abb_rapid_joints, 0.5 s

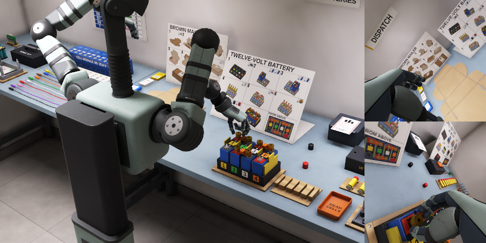R joints 135 -11 33 110 57 -20 75, 462 -150 130, 0 -1 -100, 40 -92 1, 25, tips 13 21 105, 20 58 105, 5 58 105, -8 34 55. L joints 170 59 50 103 84 -19 -53, 434 359 401, 0 0 -100, -100 0 0, 81, tips 13 10 103, 18 -89 104, 3 -89 105, -11 -90 102. Torso joints 738. Base. Camera -854 -1016 1087, 66 57 -50, 63 -78 -6
T_ROB_R: MoveAbsJ [135.1,-11.4,32.9,110.1,57.3,-19.6,74.6], vmax, fine, tool0;
T_ROB_R: g_MoveTo 25.1;
T_ROB_R: Set_thumb [12.8,20.6,104.6];
T_ROB_R: Set_index [20.4,58.4,105.2];
T_ROB_R: Set_middle [5.2,58.2,105.0];
T_ROB_R: Set_ring [-8.5,33.5,55.3];
T_ROB_L: MoveAbsJ [169.9,59.5,50.4,102.7,84.4,-19.5,-53.2], vmax, fine, tool0;
T_ROB_L: g_MoveTo 80.6;
T_ROB_L: Set_thumb [12.6,10.3,103.3];
T_ROB_L: Set_index [17.7,-89.0,104.3];
T_ROB_L: Set_middle [3.4,-89.5,105.3];
T_ROB_L: Set_ring [-10.5,-90.1,102.1];
Set_torso [738.4];
Set_base [0.0,0.0,0.0];

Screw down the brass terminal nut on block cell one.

T_ROB_R: MoveAbsJ [143.2,4.3,21.8,129.9,26.8,20.4,16.4], vmax, fine, tool0;
T_ROB_R: Set_thumb [12.7,20.6,104.6];
T_ROB_R: Set_index [20.7,59.1,105.0];
T_ROB_R: Set_middle [5.2,58.1,105.0];
T_ROB_R: Set_ring [-8.5,33.9,54.9];
T_ROB_L: MoveAbsJ [169.8,59.6,50.4,102.6,84.4,-19.4,-53.3], vmax, fine, tool0;
